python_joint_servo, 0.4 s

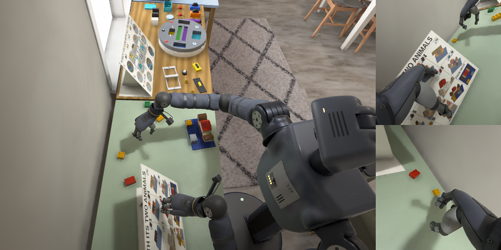R joints 1 48 11 95 61 -68 -21, 493 -464 99, 0 1 -100, 96 27 0, 43, tips 15 18 124, 24 76 125, 6 76 125, -10 40 66, -22 39 60. L joints 42 10 -57 121 24 -99 37, 420 -60 202, 0 0 -100, -82 57 0, 96, tips 15 12 123, 21 -106 124, 4 -106 125, -13 -107 122, -28 -104 102. Torso joints 740. Base. Camera 533 179 1159, -20 -52 -83, -96 25 8
right.servo_j([0.017, 0.831, 0.194, 1.649, 1.062, -1.180, -0.367])
right.gripper.move(0.043)
right.move_thumb(0.015, 0.018, 0.124)
right.move_index(0.024, 0.076, 0.125)
right.move_middle(0.006, 0.076, 0.125)
right.move_ring(-0.010, 0.040, 0.066)
right.move_little(-0.022, 0.039, 0.060)
left.servo_j([0.726, 0.171, -0.995, 2.105, 0.421, -1.723, 0.651])
left.gripper.move(0.096)
left.move_thumb(0.015, 0.012, 0.123)
left.move_index(0.021, -0.106, 0.124)
left.move_middle(0.004, -0.106, 0.125)
left.move_ring(-0.013, -0.107, 0.122)
left.move_little(-0.028, -0.104, 0.102)
torso.move(0.740)
base.move(0.000, 0.000, 0.000)

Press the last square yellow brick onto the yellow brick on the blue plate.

right.servo_j([0.300, 0.651, -0.017, 1.554, 0.532, -1.208, 0.194])
right.move_little(-0.021, 0.039, 0.060)
base.move(0.000, 0.000, 0.001)
